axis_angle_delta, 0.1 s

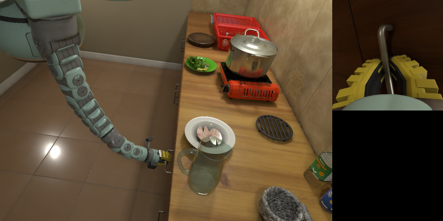R 522 290 67, 39 79 -48, 36 35 87, 7. Camera 972 -169 932, -56 52 -65, 62 78 9

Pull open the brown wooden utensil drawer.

position: 0.2 0.1 0.2; rotation: 0.99 -0.01 0.10 0.1; gripper: 0.2
